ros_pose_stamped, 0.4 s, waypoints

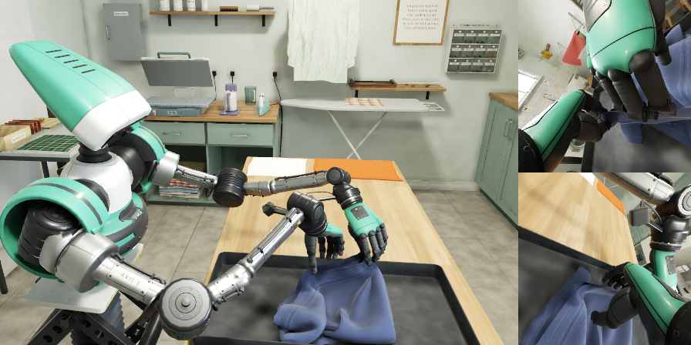R 561 38 272, 9 -5 -100, 40 92 -1, 60, tips 15 9 124, 21 84 125, 4 84 125, -13 84 122, -28 87 109. L 686 67 271, 30 -8 -95, -30 94 -17, 0, tips 17 -45 122, 21 -58 127, 4 -53 126, -13 -47 122, -28 -49 109. Base. Camera 484 -904 879, -8 93 -37, 100 8 0
right_pose: {position: {x: 0.5606, y: 0.0380, z: 0.2717}, orientation: {x: 0.203, y: 0.978, z: -0.014, w: 0.047}}
right_gripper: {position: 0.0596}
right_thumb: {thumb_x: 0.0151, thumb_y: 0.0094, thumb_z: 0.1242}
right_index: {index_x: 0.0210, index_y: 0.0840, index_z: 0.1254}
right_middle: {middle_x: 0.0036, middle_y: 0.0841, middle_z: 0.1253}
right_ring: {ring_x: -0.0129, ring_y: 0.0844, ring_z: 0.1218}
right_little: {little_x: -0.0280, little_y: 0.0867, little_z: 0.1093}
left_pose: {position: {x: 0.6864, y: 0.0670, z: 0.2710}, orientation: {x: -0.164, y: 0.974, z: -0.065, w: 0.141}}
left_gripper: {position: 0.0000}
left_thumb: {thumb_x: 0.0167, thumb_y: -0.0453, thumb_z: 0.1220}
left_index: {index_x: 0.0212, index_y: -0.0577, index_z: 0.1271}
left_middle: {middle_x: 0.0040, middle_y: -0.0530, middle_z: 0.1258}
left_ring: {ring_x: -0.0127, ring_y: -0.0473, ring_z: 0.1217}
left_little: {little_x: -0.0280, little_y: -0.0493, little_z: 0.1095}
base: {forward: 0.0000, left: 0.0000, turn_left: 0.000}

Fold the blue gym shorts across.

right_pose: {position: {x: 0.5378, y: 0.0110, z: 0.2820}, orientation: {x: 0.316, y: 0.948, z: 0.003, w: 0.040}}
right_thumb: {thumb_x: 0.0152, thumb_y: 0.0096, thumb_z: 0.1242}
right_index: {index_x: 0.0210, index_y: 0.0842, index_z: 0.1254}
right_middle: {middle_x: 0.0036, middle_y: 0.0843, middle_z: 0.1253}
right_ring: {ring_x: -0.0128, ring_y: 0.0846, ring_z: 0.1218}
right_little: {little_x: -0.0278, little_y: 0.0862, little_z: 0.1093}
left_pose: {position: {x: 0.6864, y: 0.0669, z: 0.2711}, orientation: {x: -0.164, y: 0.974, z: -0.064, w: 0.141}}
left_thumb: {thumb_x: 0.0186, thumb_y: -0.0691, thumb_z: 0.1096}
left_index: {index_x: 0.0194, index_y: -0.0338, index_z: 0.1169}
left_middle: {middle_x: 0.0047, middle_y: -0.0440, middle_z: 0.1212}
left_little: {little_x: -0.0279, little_y: -0.0493, little_z: 0.1095}
